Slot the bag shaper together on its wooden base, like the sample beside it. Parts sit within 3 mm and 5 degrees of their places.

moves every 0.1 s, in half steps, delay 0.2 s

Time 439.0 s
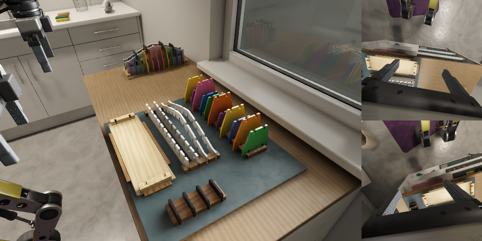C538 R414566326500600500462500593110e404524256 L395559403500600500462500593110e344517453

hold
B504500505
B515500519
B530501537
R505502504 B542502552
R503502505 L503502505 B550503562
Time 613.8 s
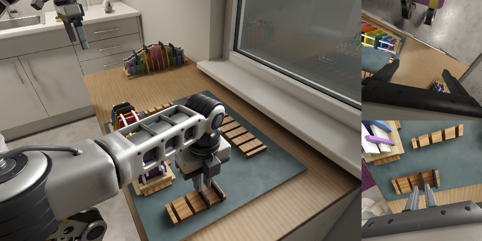C538 R502613329499600500589500546016e449547282 L403559443500600500436500577110e339517475

hold
hold
R500508500501500497500
R500516500
R500522500
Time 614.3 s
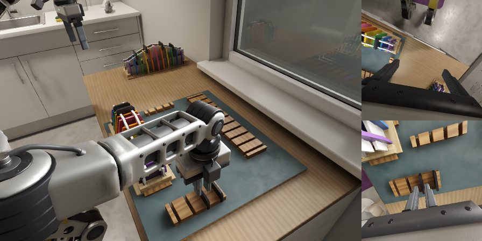C538 R502616329500600500589500546016e449547282 L402559443500600500436500577110e339517475

R500522500
R500516500
R500510500500500500484
hold
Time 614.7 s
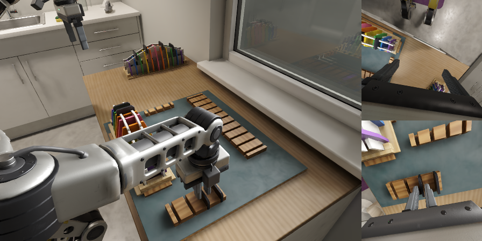C538 R502620329501600501589499546016e449547282 L402560443500600500436500577110e339517475

hold
hold
R500500500
R500490500
R500476500
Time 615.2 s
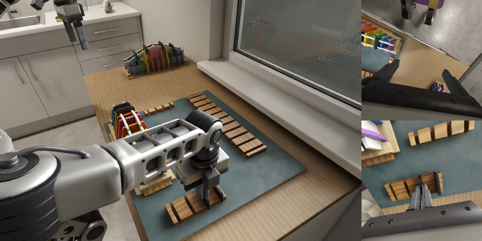C538 R502621329501600501589499546005e450548283 L402560443500600500436500577110e339517475

R498458501
R497446502500504500500
R491442508500510500500
R483444514500516500500
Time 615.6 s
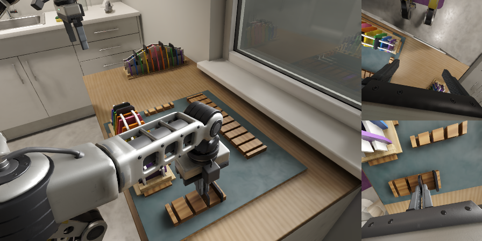C538 R502614330501600501589499546005e449547282 L402560443500600500436500577110e339517475

R474460524500526500500
R467476531500534500500
R457482538500544500500
R450478545501550502500
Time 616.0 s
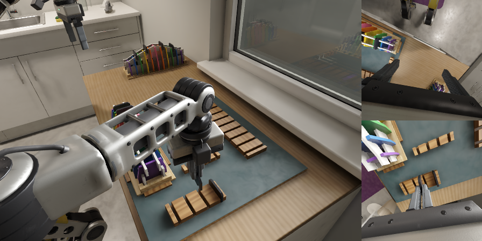C538 R497604333501600501595498531005e448546280 L402560443500600500436500577110e339517475

R447476549501554502500
R445476550501556502500e507484512
R444472551500556500500
R444468551500556500500
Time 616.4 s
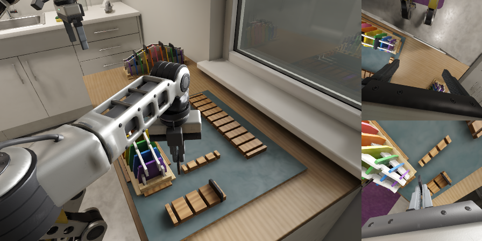C538 R487600343501600500600499494005e448545281 L402560443500600500436500577110e339517475

R445468550501558502500
R445470550501558502500
R444470548501556502500
R444468548501556502500
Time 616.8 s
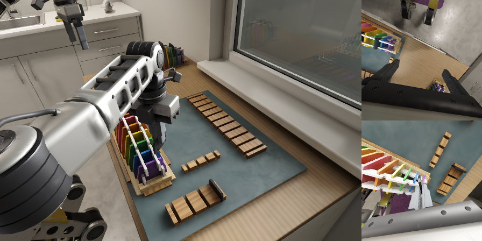C538 R475593354501600500589499454005e451541285 L402560443500600500436500577110e339517475

R448470546500554500500e514468536
R453474543500548500500
R463478535501540502500
R471484526501532502500
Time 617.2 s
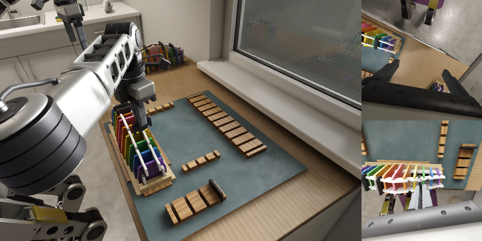C538 R463587364501600499564499423005e454536291 L402560443500600500436500577110e339517475

R480496518500520500500
R488508511500512500500
R494520506
R498528501
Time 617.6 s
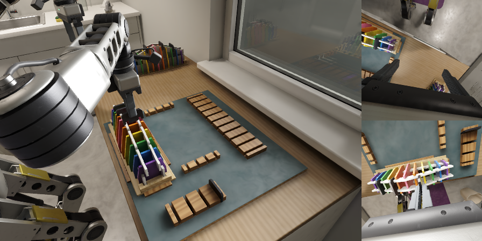C538 R457584369501600500547499412005e455532297 L402560443500600500436500577110e339517475

R500520500
hold
hold
R502506499
